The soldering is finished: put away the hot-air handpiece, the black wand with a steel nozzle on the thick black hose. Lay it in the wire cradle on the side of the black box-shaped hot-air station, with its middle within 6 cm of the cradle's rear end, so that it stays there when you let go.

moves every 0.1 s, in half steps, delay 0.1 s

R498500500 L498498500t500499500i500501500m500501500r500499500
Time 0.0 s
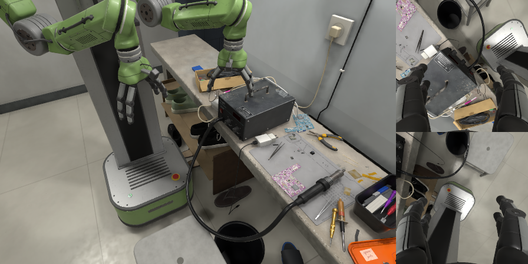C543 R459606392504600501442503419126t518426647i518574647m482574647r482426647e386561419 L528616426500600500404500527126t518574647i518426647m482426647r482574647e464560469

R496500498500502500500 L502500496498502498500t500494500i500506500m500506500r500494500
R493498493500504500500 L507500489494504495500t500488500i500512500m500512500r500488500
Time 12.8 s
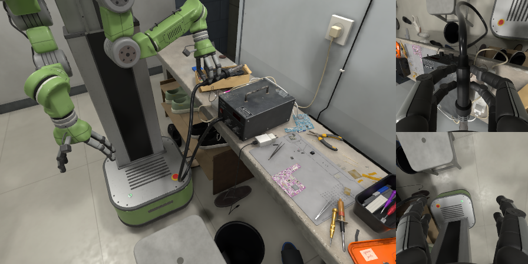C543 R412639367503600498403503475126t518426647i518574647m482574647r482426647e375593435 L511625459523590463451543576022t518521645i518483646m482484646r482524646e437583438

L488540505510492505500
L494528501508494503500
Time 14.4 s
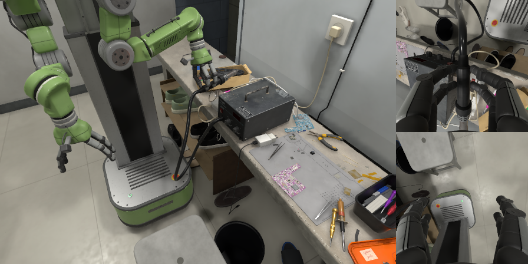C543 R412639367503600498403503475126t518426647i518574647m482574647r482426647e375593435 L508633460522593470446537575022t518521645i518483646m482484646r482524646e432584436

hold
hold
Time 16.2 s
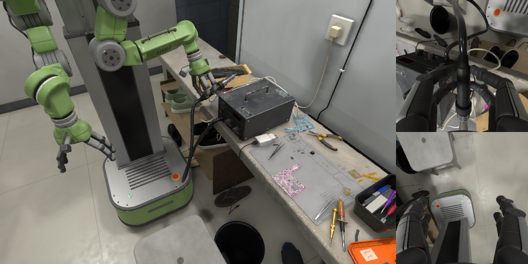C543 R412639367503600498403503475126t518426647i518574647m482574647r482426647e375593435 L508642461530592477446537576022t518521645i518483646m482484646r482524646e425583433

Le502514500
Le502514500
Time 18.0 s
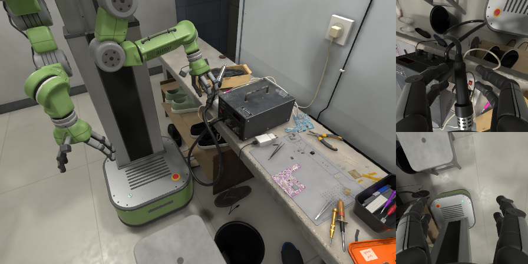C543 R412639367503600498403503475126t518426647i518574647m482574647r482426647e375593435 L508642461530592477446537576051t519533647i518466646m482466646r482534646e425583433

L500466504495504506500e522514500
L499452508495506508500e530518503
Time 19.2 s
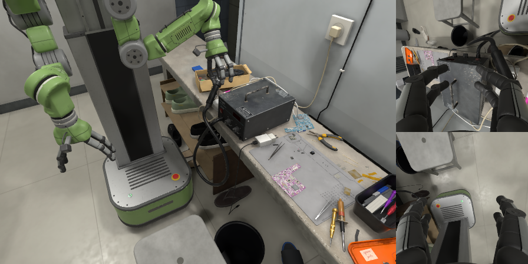C543 R412639367503600498403503475126t518426647i518574647m482574647r482426647e375592435 L523620448521586454464550579051t519533647i518466646m482466646r482534646e441591453

L506496495498502498500
hold
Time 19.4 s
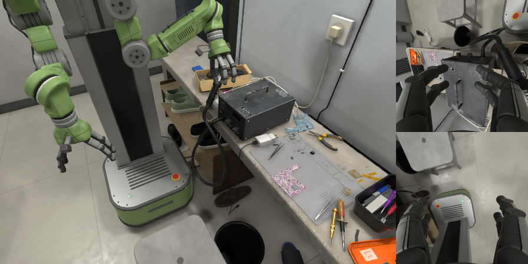C543 R412639367503600498403503475126t518426647i518574647m482574647r482426647e375592435 L525620446521585452466553578052t519534647i518466646m482466646r482534646e443592454

hold
hold
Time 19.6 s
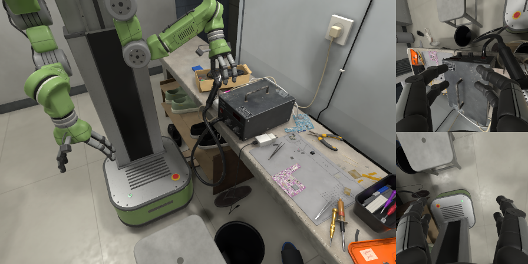C543 R412639367503600498403503475126t518426647i518574647m482574647r482426647e375592435 L525619446521585452467553578052t519534647i518466646m482466646r482534646e443592455

hold
hold
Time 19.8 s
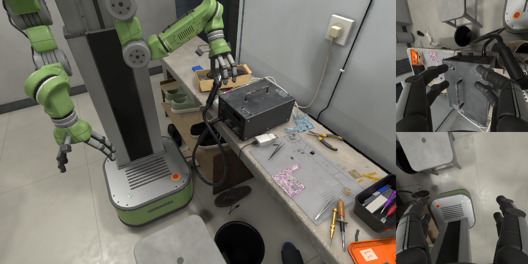C543 R412639367503600498403503475126t518426647i518574647m482574647r482426647e375592435 L525619446521585452467553578052t519534647i518466646m482466646r482534646e443592455

L502504500
hold
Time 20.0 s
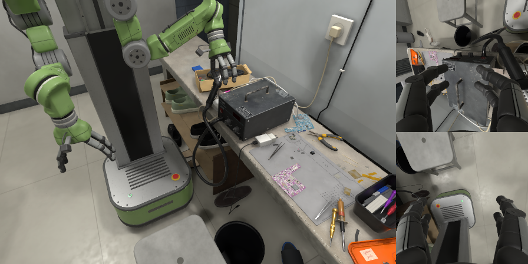C543 R412639367503600498403503475126t518426647i518574647m482574647r482426647e375592435 L525619446521585452467553578052t519534647i518466646m482466646r482534646e443592454

hold
hold
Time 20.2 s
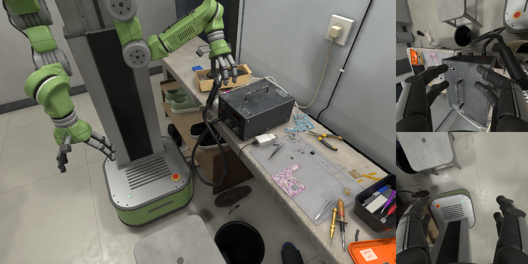C543 R412639367503600498403503475126t518426647i518574647m482574647r482426647e375592435 L525620446521585452467553578052t519534647i518466646m482466646r482534646e443592455

hold
hold
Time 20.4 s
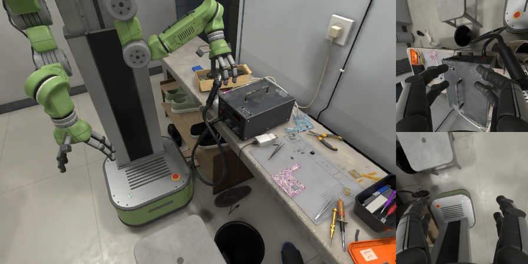C543 R412639367503600498403503475126t518426647i518574647m482574647r482426647e375592435 L525620446521585452467553578052t519534647i518466646m482466646r482534646e443592455

hold
hold
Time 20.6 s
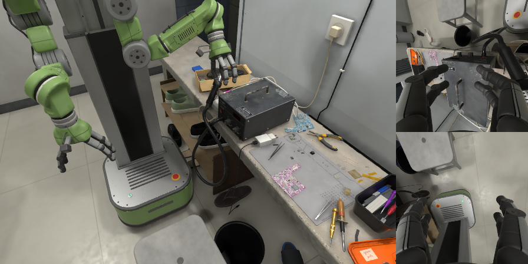C543 R412639367503600498403503475126t518426647i518574647m482574647r482426647e375592435 L525620446521585452467553578052t519534647i518466646m482466646r482534646e443592455

hold
hold
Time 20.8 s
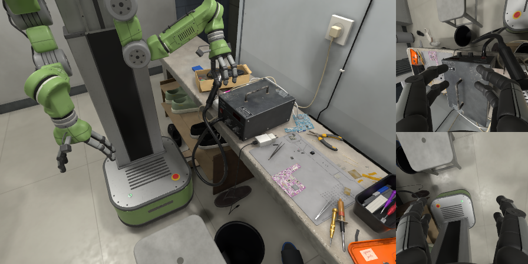C543 R412639367503600498403503475126t518426647i518574647m482574647r482426647e375592435 L525620446521585452467553578052t519534647i518466646m482466646r482534646e443592455

hold
hold
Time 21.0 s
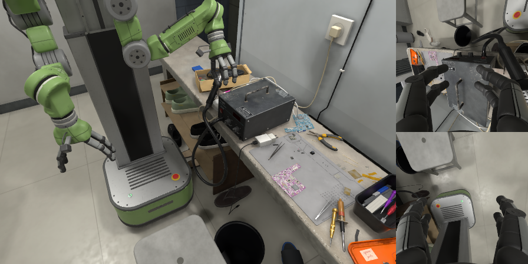C543 R412639367503600498403503475126t518426647i518574647m482574647r482426647e375592435 L525620446521585452467553578052t519534647i518466646m482466646r482534646e443592455

hold
hold
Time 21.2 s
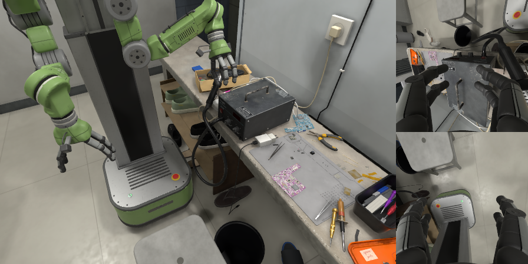C543 R412639367503600498403503475126t518426647i518574647m482574647r482426647e375592435 L525620446521585452467553578052t519534647i518466646m482466646r482534646e443592455

done
